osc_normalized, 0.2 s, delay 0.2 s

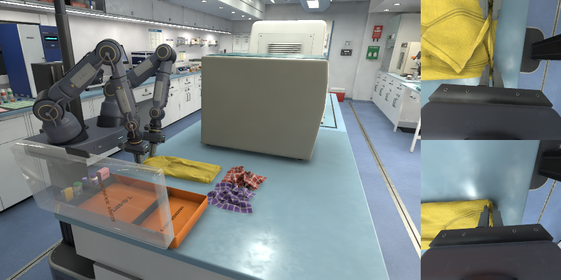R 323 13 17, 0 12 -99, -100 1 0, 7. L 313 131 18, 0 -34 -94, -100 0 -1, 6. Base. Camera 1077 -946 579, -35 87 -34, 93 38 2

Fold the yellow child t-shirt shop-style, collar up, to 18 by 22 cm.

[0.014, 0.002, 0.131, 0.000, -0.036, 0.013, 0.87, 0.023, -0.002, 0.129, -0.010, -0.019, 0.001, 0.87, 0.000, 0.000, 0.000]
